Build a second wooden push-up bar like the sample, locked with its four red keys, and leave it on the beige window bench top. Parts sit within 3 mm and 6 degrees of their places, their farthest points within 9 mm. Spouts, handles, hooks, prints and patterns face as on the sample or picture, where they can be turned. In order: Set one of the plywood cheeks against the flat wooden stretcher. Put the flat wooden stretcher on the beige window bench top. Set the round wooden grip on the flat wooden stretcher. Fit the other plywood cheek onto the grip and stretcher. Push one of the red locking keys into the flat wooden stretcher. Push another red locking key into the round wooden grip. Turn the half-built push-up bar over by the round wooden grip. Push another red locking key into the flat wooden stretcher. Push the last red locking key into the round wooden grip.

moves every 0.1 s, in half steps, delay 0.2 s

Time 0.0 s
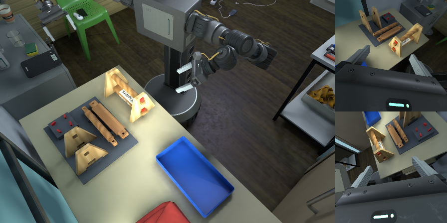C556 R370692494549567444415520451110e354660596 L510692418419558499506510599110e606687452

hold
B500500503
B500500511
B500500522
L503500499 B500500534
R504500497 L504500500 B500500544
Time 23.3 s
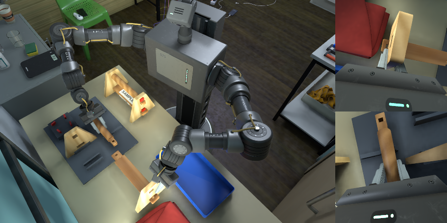C556 R416765400534587464427501432032e373683481 L486746319464587466432501573018e570674338

R500462500
R504458497e506472501
R507460490e509468496
R516456481
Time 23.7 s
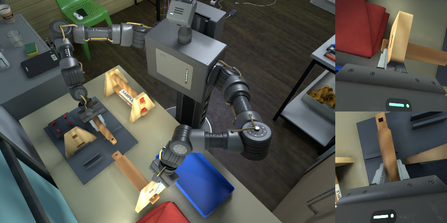C556 R416758399534587464427501432032e374679482 L486746319464587466432501573018e570674338

R523446467
R533438452
R544442439
R554454429
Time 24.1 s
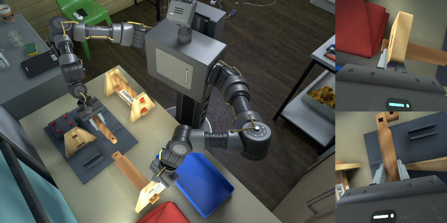C556 R420748393535587464427501432032e378672477 L486746319464587466432501573018e570674338

R559466418
R559480418
R560484416
R559484418497500501500e557490421
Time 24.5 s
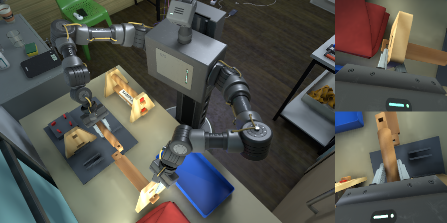C556 R432740377535587464427501432032e387668460 L486746319464587466432501573018e570674338

R560484416e563492424
R559486418498500499500e565496428
R561488419
R557492428
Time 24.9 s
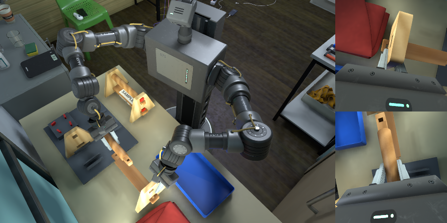C556 R444738359535587464427501431032e400667444 L486746319464587466432501573018e570674338

R552498437
R539500453
R526502471
R514500485
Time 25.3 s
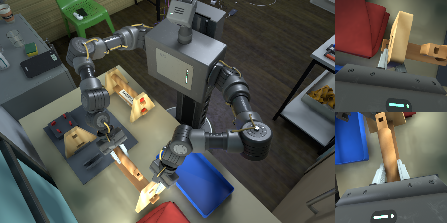C556 R455737346535586464427501431032e413668432 L486746319464587466432501573018e570674338

R506500496
R502498501
hold
hold
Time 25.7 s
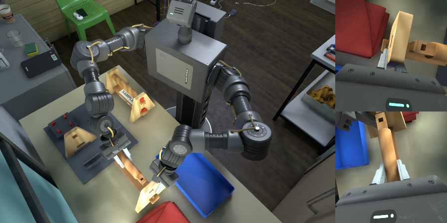C556 R457738344535586463427501432032e415669431 L486746319464587466432501573018e570674338

hold
R506498492
R514498485500502500500
R518500482
R516500486
R512498490
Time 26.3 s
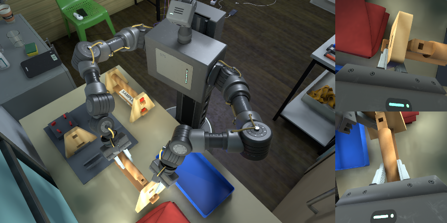C556 R459737341535586463427501432032e418669428 L486746319464587466432501573018e570674338

R509498491
R512498490 L498496504
R515498488498500499500 L498496504499502502500
R521496481 L495496506
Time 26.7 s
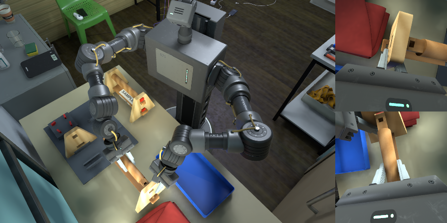C556 R461738339535586463427501432032e421670426 L486746319464587466432501573018e570674338

R525496477
R526496475
R528498476 L495496511500506500500
R524498479496498498500 L492496512
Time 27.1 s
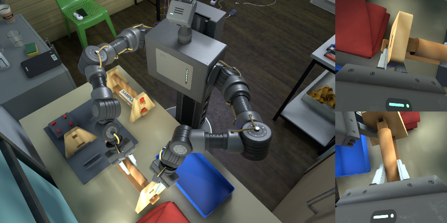C556 R464737336535586463427501432032e426671424 L486746319464587465431501572018e571674338

R519498485 L493496510
R513496491 L491496509499504502500
hold
hold
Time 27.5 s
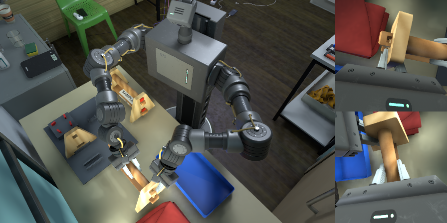C556 R467738332535586463427500432032e430672422 L486746319464587466432501573018e570674338

R505496498498500499500 L497496505499504502500
R500498500500500500519 L499496502501500503500
L502498501
hold
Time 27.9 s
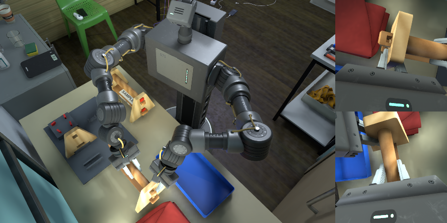C556 R467737332534586463427500432032e431671422 L486746319464587466432501573018e571674338

R499500502
L499494502
hold
R499496502
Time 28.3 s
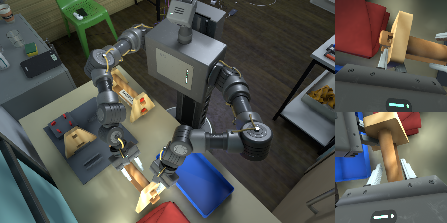C556 R467738332535586463427500432051e431672422 L487747319464587466432501573018e571674338

R496482507
R488464514500502500491
R476444526500504500500
R467438535500510500500
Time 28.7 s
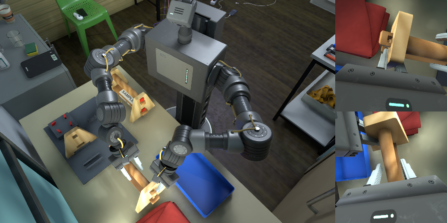C556 R467735333535586463427500432051e429669423 L486747319464587466432501573018e571674338

R458454539499522502500
R454480542500532500500
R449496544500536500500
R447498543500538500500
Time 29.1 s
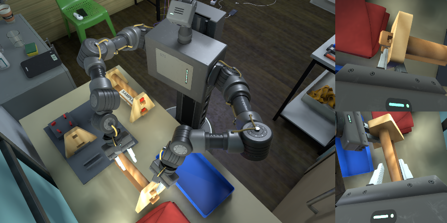C556 R459726340530586459420500441042e420662431 L486746319464587466432501573018e571674338

R449498544500538500500
R448498545500540500500
R449496544500538500500
R449498544502538501500
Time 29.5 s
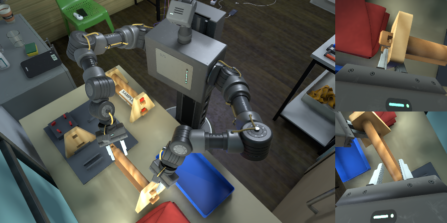C556 R449725348518586452406500465042e409660439 L486747319464587466432501573018e571674338

R451500545502538501500
R450502546502540501500e479484532
R450502546500538500500e480484530
R450504546500538500500
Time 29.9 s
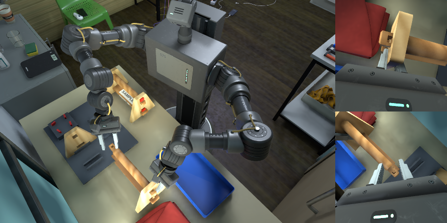C556 R439725356506586450401500489042e405659444 L486747319464587466432501573018e571674338

R449506548500538500500
R451508549502538501500
R451508549502538501500
R452508550500538500500
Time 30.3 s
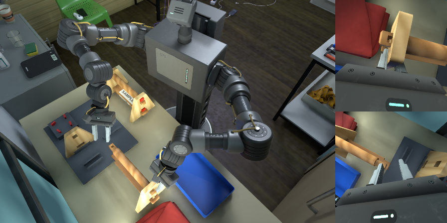C556 R427726367490586450402500520042e399656452 L486747319464587466432501573018e571674338

R452508550500538500500e494486521
R452510550501538498500e504472522
R452512550503538499500e504476518
R452514550502538501500e504480515
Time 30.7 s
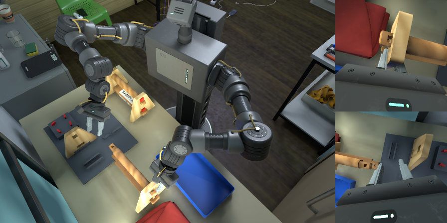C556 R417728377477586455411500546042e398653456 L486747319464587466432501573018e571674338

R454520542500536500500e506484510
R457524532500530500500e504492504
R468518520500520500500
R479512512502512501500
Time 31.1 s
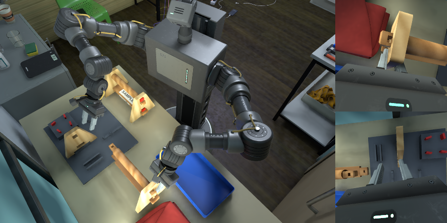C556 R407732386467587463426501567042e398650459 L486747319464587466432501573018e571674338

R490508506
R499502502500502500500
hold
hold
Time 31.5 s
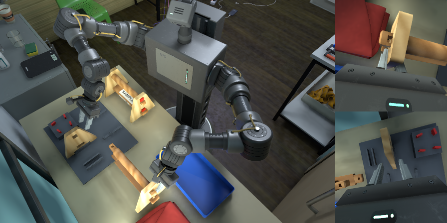C556 R403734388464587466432500573042e398651459 L486747319464587466432501573018e571674338

hold
R494514495
R488530489
R481544484
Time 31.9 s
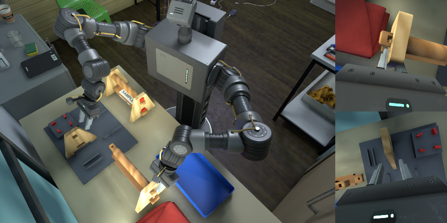C556 R403735388464587466432500573042e398652458 L486746319464587466432501573018e571674338

R479550480
R477554479
R479552480
R484540487
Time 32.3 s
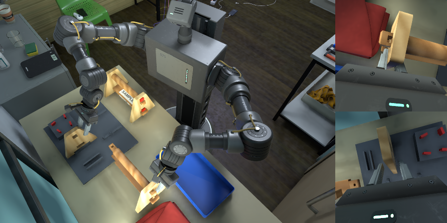C556 R399744384464587466432500573042e396657455 L486747319464587466432501573018e571674338

R488526492
R495512497
hold
hold
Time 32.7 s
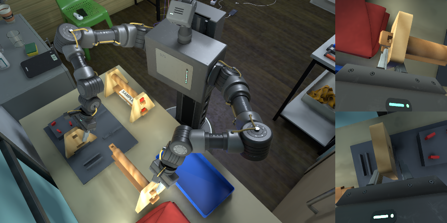C556 R396752381464587466432500573042e394665452 L486747319464587466432501573018e571674338

R500498500499500502460
R500498500499500502460
R502498501500500500460
hold
R499500502500500500472
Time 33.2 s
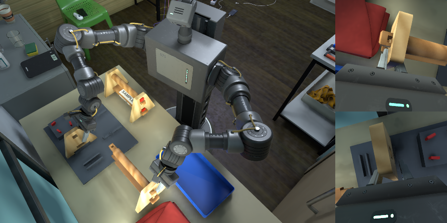C556 R396752381463586466432500573035e394665452 L486747319464587466432501573018e571674338

R499500502
R499498502
R500490500
R500480500
R502466501e510474507
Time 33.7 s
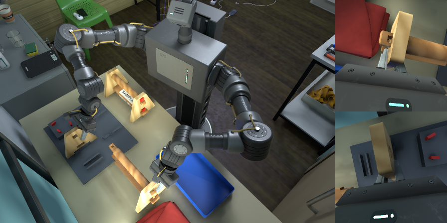C556 R396752381463587466432500573018e394664452 L486747319464587466432501573018e571674338

R502460501
R502460501
R504464502
R513474500
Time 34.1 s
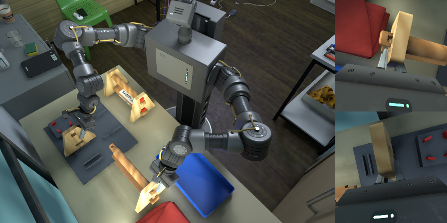C556 R396745381463587466432500573018e396660454 L486747319464587466432501573018e571674338

R530484497 L499496502503500504500
R553494493
R572498489 L502496501503500504500
R587504488 L502494501502500505500
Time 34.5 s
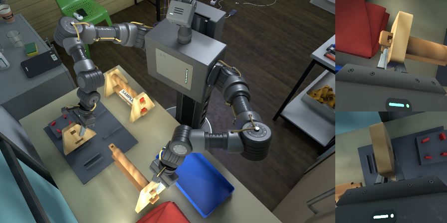C556 R399741381463587466432500573018e397657454 L486747319464587466432500573018e571674338

R596506488 L501494503504500506500
R600508488e567488447
R596508488e582474452 L502496501503500504500
R581510487e574480459 L502496501503500504500
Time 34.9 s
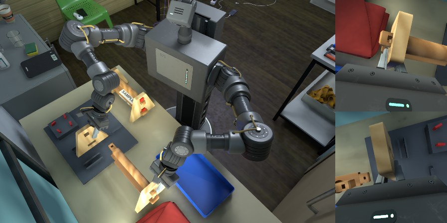C556 R418742378463587466432500573018e410655442 L486746319462587467432498573018e572675338

R563510487e555496467
R540512487e533508474 L499494502503500504500
R521512490e520510483
R507506495e508506493
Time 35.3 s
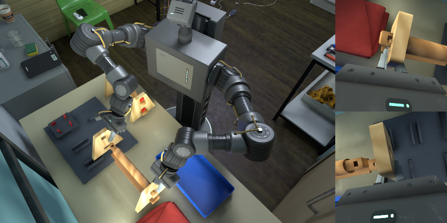C556 R433744375463586466432500573018e421653436 L487746319462587468432496573018e573675338

Re504502497
hold
hold
hold
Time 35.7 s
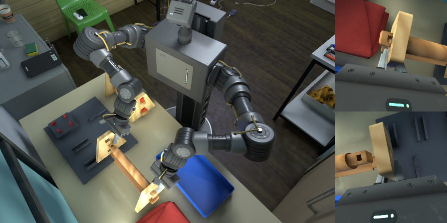C556 R435746374463587466432500573018e424654433 L486746319462587469432496573018e573675338

R505502494504500502500
R512504486507500504500
R515504483506500505500 L501496503
R517500484
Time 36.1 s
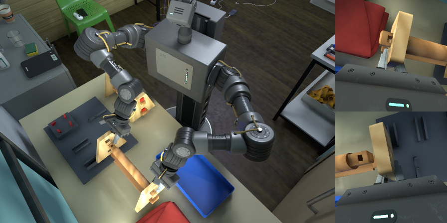C556 R436747372463587468432497573018e426655431 L486746319462587469432496573018e573675338

R513498488
R509498491
R508498493498500499500
R511498492496500498500
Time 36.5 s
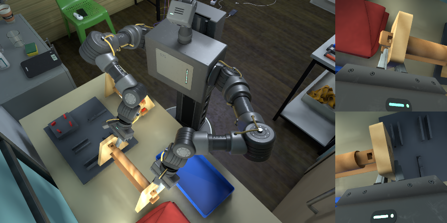C556 R439747369461587469432495573018e430656429 L486746319462587469432496573018e573675338

R513498488496498496500 L498496504500502504500
R518498487494498495500 L496494507
R522496484 L493496510501504503500
R526494480495496497500 L492496512501504503500
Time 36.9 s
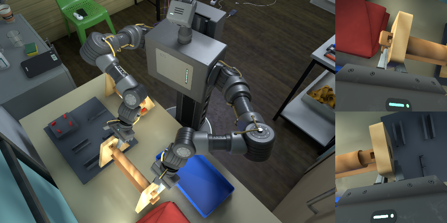C556 R440747368463587468432498574018e430657428 L487746319462587468431497572018e573675338

R528492476 L492496512499504502500
R526492480496496498500 L492496512497506501500
R524494483496496498500 L491496513
R522494484495494497500 L491496513499506502500
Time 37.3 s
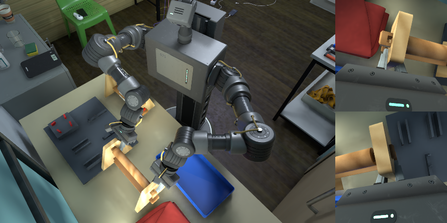C556 R444747364464587467432500573018e433658427 L486746319462586467432498573018e572675338

R518494487 L488494514503508504500
R520494488493492496500 L485494517
hold
hold
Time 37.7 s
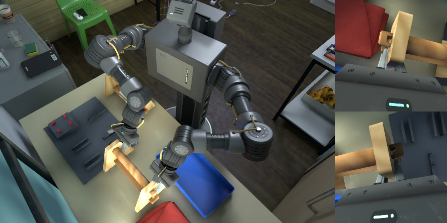C556 R446747363464587466432500573018e435658426 L486746319462586466432499573018e572674338

R509498496496496498500 L492496512504506506500
R502500501500500500500 L498498504502502505500
R500508500 L499506502
R500514500 L501514503501500503500
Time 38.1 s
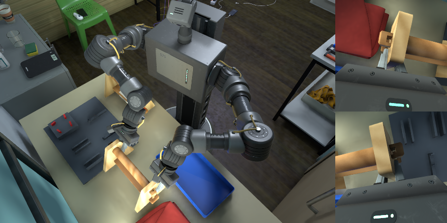C556 R446747363464587466432500573018e435658426 L486746319462586466432499574018e572675338

R500520500e503508495 L501522503
R500522500 L500524504
R502520501 L500520504
R502516501 L500516504
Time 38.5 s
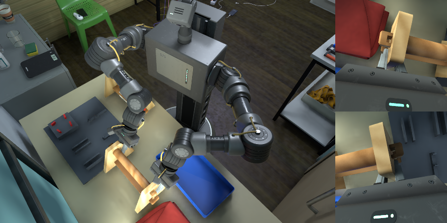C556 R445751363464587467432500573018e435661425 L486751319462586466432498573018e572678337

R502508501 L498510504
R500504500499500502524 L499506502500500500524
hold
hold
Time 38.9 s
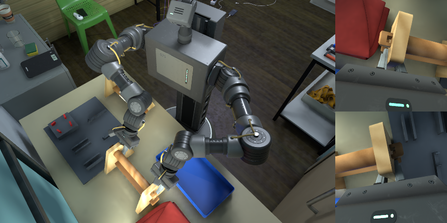C556 R445754363463587466432500573018e435662424 L486754319462586466432499573018e572679337

hold
hold
hold
R503500504 L501500503
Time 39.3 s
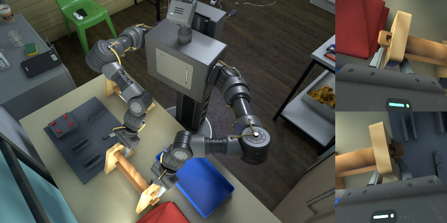C556 R446754363463587466432500573042e435663424 L486754320462586466432498573042e571679337

R511498510503500495500 L511498510504500496500
R520496519508500488500 L521496520510500489500
R533492532515502483500 L535490533515502483500e498470508
R542488546520500479500 L543484544520502479518
R530484560519498480500 L541462543521508477500
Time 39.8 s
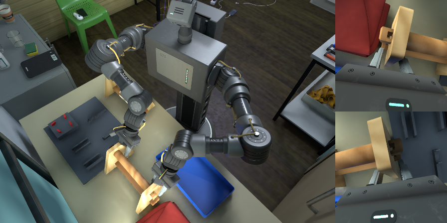C556 R448754365468590470432500573042e434662425 L489753322466589470432498573042e572677337

R504482572514498485500 L528438539518514478500e494438521
R464482576505498494500 L505412525510522485500e489420530
R429482574496496503496 L486398515504526491500e484416537
R403488559492494507500 L475402510504532493500e478430534
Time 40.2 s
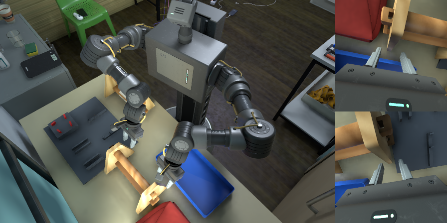C556 R453750378479596480431500572042e424658431 L496744330478596484437498578060e571665342

R393492538490492511500 L471424508502536492500e468448529
R389496520490492511500 L470460505499538493500
R387498515489492512500 L469488504499538493500
R388500513489492512500e432508564 L468502506499538493500
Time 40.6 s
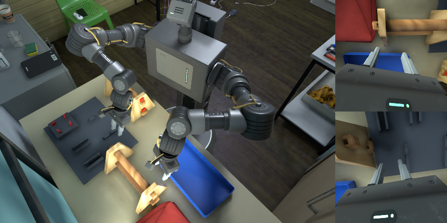C556 R433748388475593473428501569038e408655444 L491726332480598491457500590060e565653347

R386498512487490512500e433510571 L467506508499540493500
R385498514487490512500e430518577 L469506509499540493500
R385500514487492512500e431526579 L470506507499538493500
R386502512486492511500e435532584 L470506505496538494500
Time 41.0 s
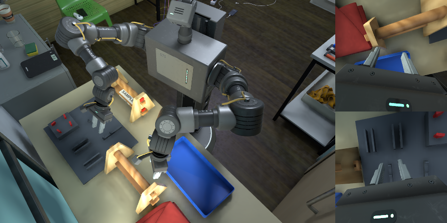C556 R409748391470588463423501564038e393658458 L484726334483598495485502599060e556652349

R388502513486492511500e441536587 L470506505498538495500
R386502512486492511500e443542590 L470506507499538493500
R389506511486490511500e450546587 L470506507499538493500
R402516511488492510500 L468506506497538492500
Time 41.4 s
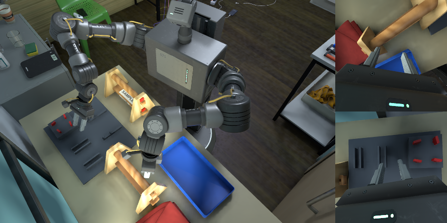C556 R386748394466582453420500559038e380666476 L478728335487599499512503599060e546651352

R419522511489494508500 L470506505496538494500
R445518506493496505500 L470506505498538495500
R466514505496496503500 L472506506499538493500
R486506502 L470504505499538493500
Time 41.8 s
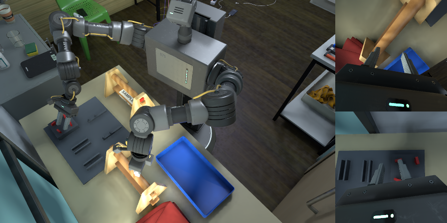C556 R366752396464575445417500555038e374675489 L472729336492600500539503592060e536651356

R495502502499500502500 L470504505499538493500
L473504504498534495500
L478504504498530495500
L485504504497522496500
